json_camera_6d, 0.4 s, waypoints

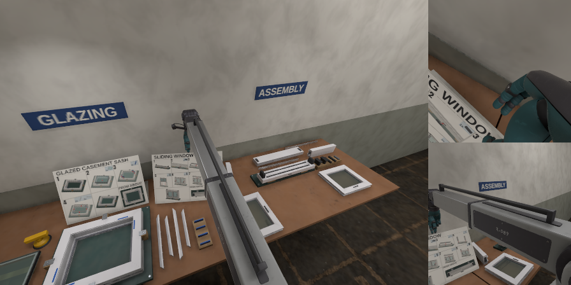R -157 41 1012, 3 98 19, -21 -18 96, 40, tips 15 20 122, 23 75 123, 6 75 123, -9 31 78, -18 32 70. Base. Head -19 35. Camera 892, 0 -82 -57
{"arm": {"position": [-0.157, 0.041, 1.012], "rotation": [-0.978, 0.067, -0.198, -0.207, -0.182, 0.961], "gripper": 0.040, "thumb": [0.015, 0.020, 0.122], "index": [0.023, 0.075, 0.123], "middle": [0.006, 0.075, 0.123], "ring": [-0.009, 0.031, 0.078], "little": [-0.018, 0.032, 0.070]}, "base": [0.000, 0.000, 0.000], "head": [-0.340, 0.606]}

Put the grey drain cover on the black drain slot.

{"arm": {"position": [-0.156, 0.037, 1.011], "rotation": [-0.978, 0.067, -0.198, -0.207, -0.183, 0.961], "gripper": 0.049, "thumb": [0.015, 0.008, 0.124], "index": [0.020, 0.089, 0.123], "middle": [0.005, 0.063, 0.118], "ring": [-0.009, 0.031, 0.078], "little": [-0.018, 0.032, 0.071]}, "base": [0.000, 0.000, 0.000], "head": [-0.340, 0.606]}
